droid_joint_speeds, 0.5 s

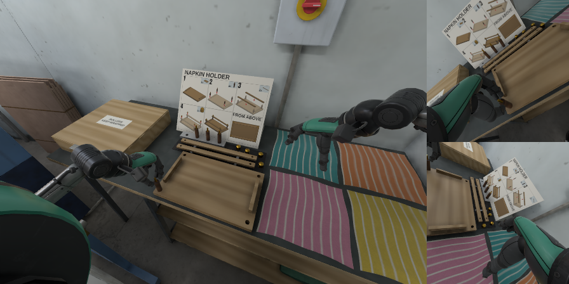R joints 103 46 -104 102 -91 45 -172, 521 -73 192, 1 -1 -100, 64 77 0, 96, tips 15 -12 123, 21 106 124, 4 106 125, -13 107 122, -28 104 102. L joints -37 44 30 137 44 -64 17, 346 348 89, 1 -3 -100, -100 0 -1, 18, tips 15 -30 124, 24 -63 126, 7 -63 126, -10 -40 66, -22 -39 60. Torso joints 287. Base. Head 22 38. Camera 115 32 548, 68 30 -67, 37 -93 -3

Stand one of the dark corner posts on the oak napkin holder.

[0.00, 0.00, 0.00, 0.00, 0.00, 0.00, 0.00, 0.00, 0.000, 0.000, 0.000, 0.000, 0.000, 0.000, 0.000, 0.000, 0.000, 0.000, 0.000, 0.000, 0.000, 0.000, 0.000, 0.00, 0.00, 0.00, 0.00, 0.00, 0.00, 0.00, 0.98, 0.000, -0.010, 0.000, 0.000, 0.015, -0.001, 0.000, 0.014, -0.001, 0.000, 0.000, 0.000, 0.000, 0.000, 0.000, 0.000, 0.000, 0.000, 0.000, 0.00, 0.00]
